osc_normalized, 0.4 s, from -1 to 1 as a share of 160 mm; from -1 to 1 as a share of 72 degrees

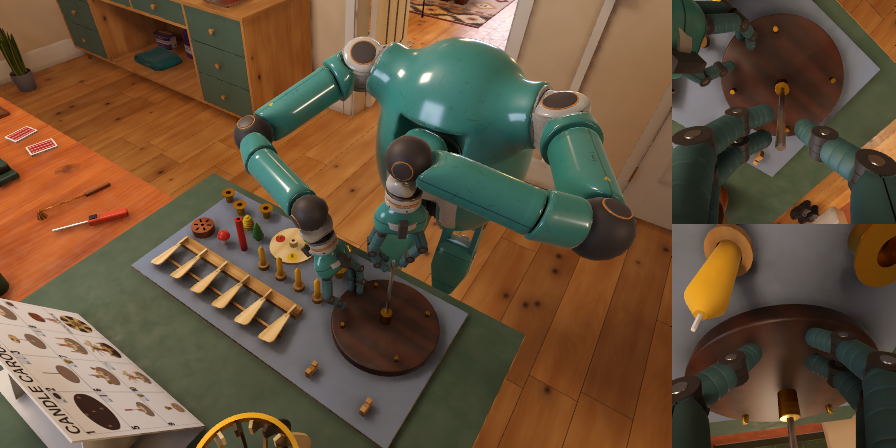R 439 -2 49, -8 36 -93, -100 0 9, 35, tips 0 -27 146, 12 25 147, -12 25 147. L 430 92 219, 0 0 -100, -57 82 0, 17, tips 0 17 145, 12 -16 146, -12 -17 147. Base. Camera 946 321 850, -59 -41 -69, -58 81 0

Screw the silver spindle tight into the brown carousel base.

[0.000, 0.000, 0.000, 0.000, 0.000, 0.000, 0.41, 0.000, 0.000, 0.000, 0.000, 0.000, 0.000, 0.000, 0.000, 0.000, 0.024, -0.023, 0.003, 0.001, -0.001, 0.609, 0.72, 0.000, 0.000, 0.000, 0.000, -0.006, 0.002, 0.000, 0.000, 0.000, 0.000, 0.000, 0.000]
